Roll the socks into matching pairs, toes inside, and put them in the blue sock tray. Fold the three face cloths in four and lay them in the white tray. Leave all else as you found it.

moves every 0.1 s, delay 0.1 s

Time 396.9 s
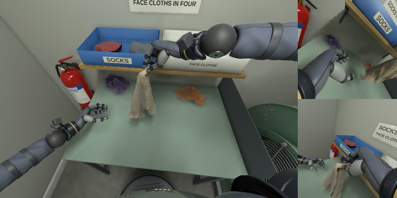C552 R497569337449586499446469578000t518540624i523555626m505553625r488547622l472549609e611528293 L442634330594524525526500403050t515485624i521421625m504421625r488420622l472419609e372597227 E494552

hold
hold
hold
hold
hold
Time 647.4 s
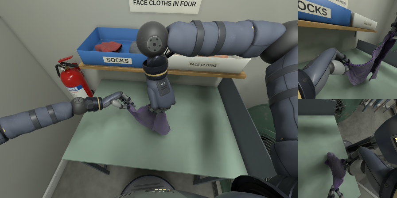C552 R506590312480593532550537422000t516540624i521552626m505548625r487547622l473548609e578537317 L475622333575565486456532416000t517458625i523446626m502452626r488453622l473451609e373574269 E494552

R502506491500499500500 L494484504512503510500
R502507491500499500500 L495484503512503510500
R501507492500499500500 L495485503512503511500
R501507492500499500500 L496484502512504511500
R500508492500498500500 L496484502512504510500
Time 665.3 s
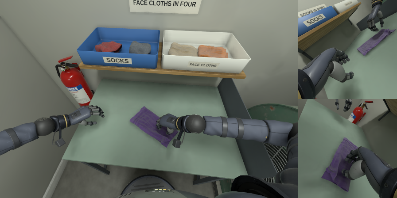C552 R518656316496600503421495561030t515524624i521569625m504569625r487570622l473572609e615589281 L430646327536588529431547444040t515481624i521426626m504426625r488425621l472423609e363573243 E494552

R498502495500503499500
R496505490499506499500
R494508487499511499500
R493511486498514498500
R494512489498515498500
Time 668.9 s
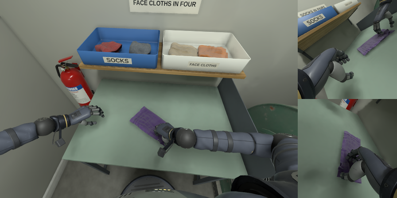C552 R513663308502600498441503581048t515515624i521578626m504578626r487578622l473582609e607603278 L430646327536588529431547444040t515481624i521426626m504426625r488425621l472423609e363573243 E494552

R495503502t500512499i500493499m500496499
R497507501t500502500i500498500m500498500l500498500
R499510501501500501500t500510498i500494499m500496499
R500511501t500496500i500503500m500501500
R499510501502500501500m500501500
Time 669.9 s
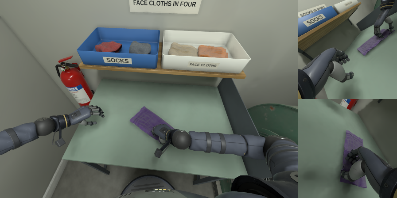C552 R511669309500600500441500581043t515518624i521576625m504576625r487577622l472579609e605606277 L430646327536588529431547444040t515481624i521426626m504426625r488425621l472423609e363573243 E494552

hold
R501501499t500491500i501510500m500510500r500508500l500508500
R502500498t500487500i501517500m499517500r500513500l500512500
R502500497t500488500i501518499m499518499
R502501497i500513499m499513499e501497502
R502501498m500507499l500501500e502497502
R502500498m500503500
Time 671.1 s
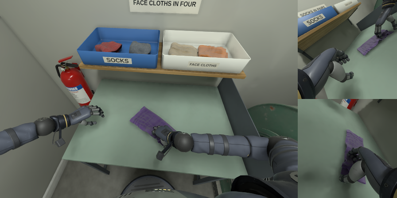C552 R513669307500600500441500581075t515504624i521594625m504594625r487590622l472591609e607604276 L430646327536588529431547444040t515481624i521426626m504426625r488425621l472423609e363573243 E494552

R500492499498500499500i499496500m500496500
R500486500i500497500m500496500
R500484500500500500500i500499500m500498500
R500489500
R500496500
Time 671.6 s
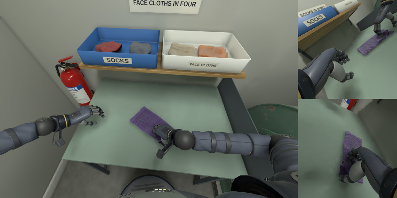C552 R513663307501600499441501581070t515504624i521589625m504589625r487590622l472591609e607603277 L430646327536588529431547444040t515481624i521426626m504426625r488425621l472423609e363573243 E494552

hold
hold
R498498509500497500500t500505500i500496500m500496500r500497500l500496501
R495495518501494501500t500506500i500495500m500495500r500496500l500495501
R491495528501492501500t500506500i500495500m500495500r500496500l500495500
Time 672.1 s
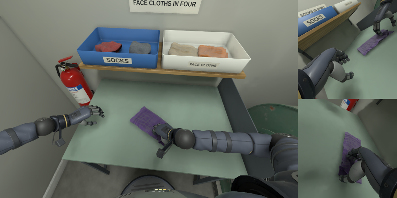C552 R512662310500600499437501578063t515508624i521586625m504586625r487588622l472587610e607601280 L430646327536588529431547444040t515481624i521426626m504426625r488425621l472423609e363573243 E494552

R488497534501491501500t500502500i500499500m500499500r500495500
R486500537500489500500t500508500i500496500m500498500
R486503535500489500500t500501500i500498500e485490525
R488505528500492500500t500506500i500496500m500497500e487492520
R492505519501494500500t500498500i500500499m500499500e490495513
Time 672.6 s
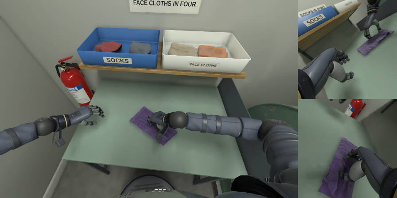C552 R506662327500600500425500567054t515513624i521582625m504583625r487583622l472585609e600597291 L430646327536588529431547444040t515481624i521426626m504426625r488425621l472423609e363573243 E494552

R496503509t500498500i500501500
Ri500501500
hold
hold
R500503500r500499500l500499500
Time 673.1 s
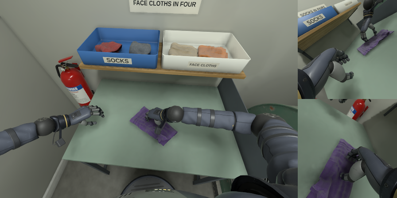C552 R504663330500600500423500564056t515512624i521582625m504582625r487583622l472585609e599597293 L430646327536588529431547444040t515481624i521426626m504426625r488425621l472423609e363573243 E494552

R500505500
R500507500
R500509500
R499510500
R499509500
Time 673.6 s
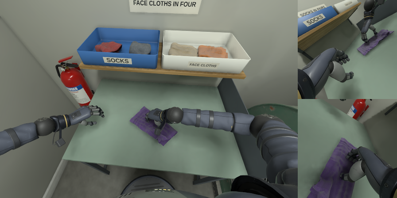C552 R504667330500600500423500564056t515512624i521582625m504582625r487582622l472584609e598599292 L430646327536588529431547444040t515481624i521426626m504426625r488425621l472423609e363573243 E494552

R500507500
R500505500
R500503500
hold
R500502500499500500500t500501500
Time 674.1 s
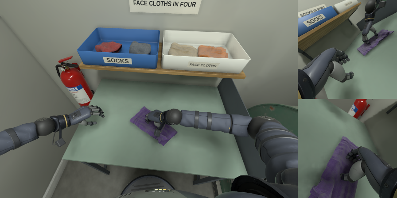C552 R504669331500600501423500564056t515511624i521582625m504582625r487582622l472584609e597600292 L430646327536588529431547444040t515481624i521426626m504426625r488425621l472423609e363573243 E494552

hold
hold
Rt500505500i500496500m500496500r500496500l500495500
Ri500495500m500495500r500495500l500494500
Rt500505500r500495500l500494500
Rt500505500i500495500m500495500r500495500l500494500
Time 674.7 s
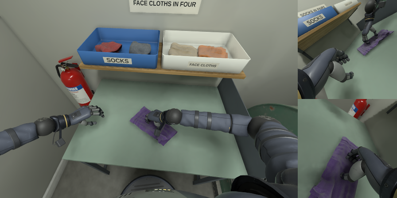C552 R504669331500600500423500564049t515514624i521579625m504578625r487579622l472579609e597600292 L430646327536588529431547444040t515481624i521426626m504426625r488425621l472423609e363573243 E494552

R501502499i500495500m500495500r500495500l500494500
Rt500504500i500495500r500494500l500494500
Rt500504500i500495500m500495500r500494500l500494500
Rt500504500i500495500m500496500r500494500l500495500
Rt500505500i500495500m500496500r500494500l500495500
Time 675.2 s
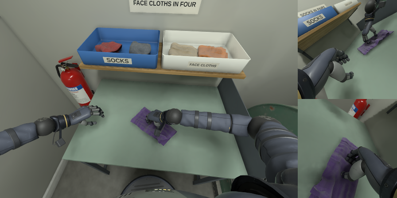C552 R504669331500600500423500564038t515519624i521572625m504571625r487570622l472569609e597600292 L430646327536588529431547444040t515481624i521426626m504426625r488425621l472423609e363573243 E494552

Rt500505500i500495500m500496500r500494500l500495500
Rt500505500i500495500m500496500r500494500l500495500
Rt500505500i500495500m500496500r500494500l501495500
Rt500505500i500495500m500496501r500494499l501495500
Rt500506500i500495500m500496501r500494499l500495500
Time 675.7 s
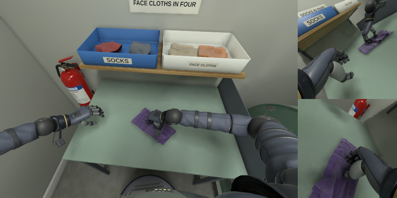C552 R504669331500600500423500564026t515524625i521565625m504565625r487561622l473562609e597600292 L430646327536588529431547444040t515481624i521426626m504426625r488425621l472423609e363573243 E494552

Rt500506500i500495500m500496501r500494500l500496500
Rt500506500i500494500m500495500r500495500l500496500
Rt500507500i500494500m500495500r500495500l500495500
Rt500507500i500494500m500495500r500494500l500495500
Rt500508500i500493500m500495500r500494500l500495500
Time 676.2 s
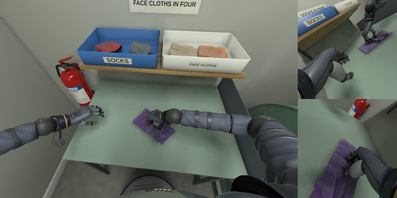C552 R504669331500600500423500564015t515529625i521559626m504559626r487554622l472555609e597599292 L430646327536588529431547444040t515481624i521426626m504426625r488425621l472423609e363573243 E494552

Rt500509499i500492499m500494500r500494500l500495500
Rt500505499i500491499m500494500l500496500
Ri500493498m500493499
Ri500496499m500493499
Rt500509498i500496499m500497499
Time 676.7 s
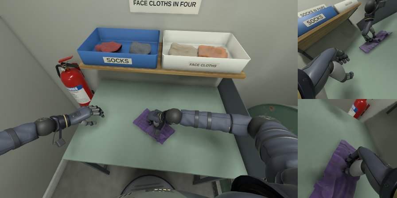C552 R504669331500600500423500564009t515529626i521554626m504552627r487548622l472549609e597599292 L430646327536588529431547444040t515481624i521426626m504426625r488425621l472423609e363573243 E494552

Rt502523493i499489496m500495497
Rt504537485i498481492m501491494
Rt506545478i497476488m501488493
hold
Rt506543479
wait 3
Rm500487493
R500502499
hold
R501502500
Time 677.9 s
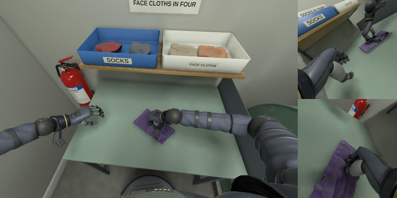C552 R504669331500600500423500564005t515533625i521553626m503553626r487549623l472549609e597599292 L430646327536588529431547444040t515481624i521426626m504426625r488425621l472423609e363573243 E494552

Rt506543479
hold
hold
hold
hold
hold
R500501500
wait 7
R501499500 L500498500
R501494500e501493500 L500493500e500493500
R500487500e500486500 L500486500e500486500
R500480500e500480500 L500480500e500480500
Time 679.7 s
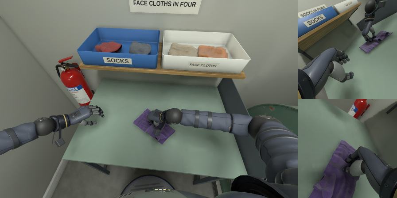C552 R504668330500600500423500564005t515533625i521553626m503553626r487549623l472549609e597598292 L430645327536588529431547444040t515481624i521426626m504426625r488425621l472423609e363571243 E494552

R500475499e501477500 L500475500e499477499
R500473499e502476500 L500473500e499475499
R500476500e501477500 L500476500e500477500
R500477501e500478500 L500478500e500478500
R500478500e500478500 L500479500e500478500
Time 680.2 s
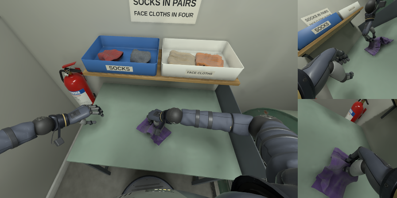C552 R504667330500600500423500564005t515534625i521553626m503553626r487548622l472549609e598597292 L429644327536588529431547444040t515481624i521426626m504426625r488425621l472423609e362571243 E494552

R500478500e500478500 L500478500e500478500
R500478500e500478500 L500478500e500478500
R500479500e500478500 L500479499e500479500
R500479500e500478500 L500479499e500479500
R500480500e500479500 L500480500e500479500
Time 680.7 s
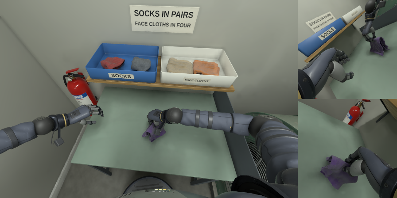C552 R504667330500600500423500564005t515534625i521553626m503553626r487548622l472549609e597599292 L429644327536588529431547444040t515481624i521426626m504426625r488425621l472423609e362572243 E494552

R500483500e499481499 L501483500e501482501
R500490500e499487499 L501490500e501488501
Re500494499 Le501495501
R500500499
hold
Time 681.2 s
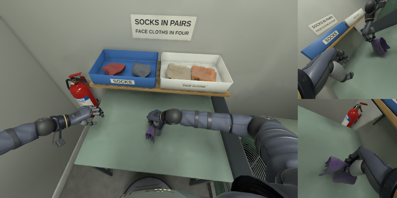C552 R504669330500600500423500564005t515534625i521553626m503553626r487548622l472549609e597599292 L430646327536588529431547444040t515481624i521426626m504426625r488425621l472423609e363573243 E494552

hold
hold
hold
hold
hold
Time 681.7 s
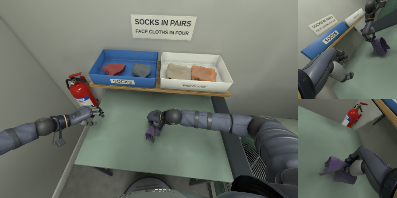C552 R504669330500600500423500564005t515534625i521553626m503553626r487548622l472549609e597599292 L430646327536588529431547444040t515481624i521426626m504426625r488425621l472423609e363573243 E494552

hold
hold
hold
hold
hold
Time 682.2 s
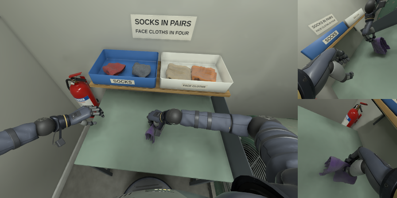C552 R504669330500600500423500564005t515534625i521553626m503553626r487548622l472549609e597599292 L430646327536588529431547444040t515481624i521426626m504426625r488425621l472423609e363573243 E494552

hold
hold
hold
hold
hold
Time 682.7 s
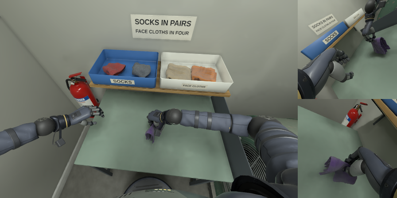C552 R504669330500600500423500564005t515534625i521553626m503553626r487548622l472549609e597599292 L430646327536588529431547444040t515481624i521426626m504426625r488425621l472423609e363573243 E494552

hold
hold
hold
hold
R500490496501498501500
R499480493502496503500
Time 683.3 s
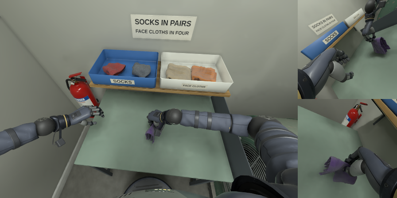C552 R504669330500600500423500564005t515534625i521553626m503553626r487548622l472549609e598599292 L430646327536588529431547444040t515481624i521426626m504426625r488425621l472423609e363573243 E494552

R499469490503494504500
R499463488503493504500
R499459488503492505500i497475488
R500459489503492505500
R500459491503492505500e514477502
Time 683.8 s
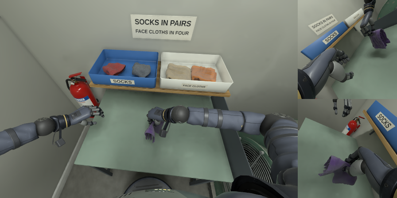C552 R503648324491599506415489552005t516534625i522555627m503553626r487548622l472549609e606591291 L430646327536588529431547444040t515481624i521426626m504426625r488425621l472423609e363573243 E494552

R500460493502492505500
R500460496502492504500
R501459498502492503500
R502457500501492502500
R503456501500492500500
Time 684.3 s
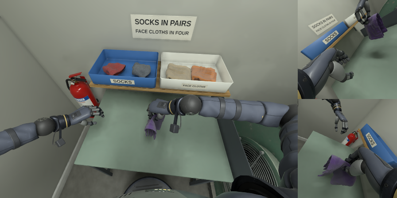C552 R503629322484598508410482540004t517535625i522555627m503553626r487548622l472549609e611578293 L430646327536588529431547444040t515481624i521426626m504426625r488425621l472423609e363573243 E494552

R505456502500492500500
R506456502500492500500
R508456503499492500500
R509456503499492500500
R510457503500492500500
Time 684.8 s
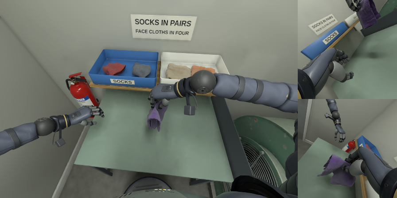C552 R506605323483598505405482527004t518535625i522556627m503553626r487548622l472549609e614565294 L430646327536588529431547444040t515481624i521426626m504426625r488425621l472423609e363573243 E494552

R511460504500492500500
R512463505499492500500e503484499
R512466505499492500500e503485499
R514468507499494498500
R516470509499497497500
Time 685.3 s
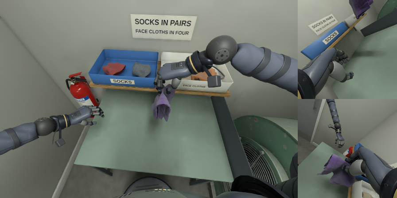C552 R513583326484599502402483512004t519536625i522556627m503553626r487548622l472549609e616556293 L430646327536588529431547444040t515481624i521426626m504426625r488425621l472423609e363573243 E494552

R521470513499499496500m502487493
R525470516500500495500
R529472519500500495500
R532474521499499495500 L500500500
R533477524499499495500
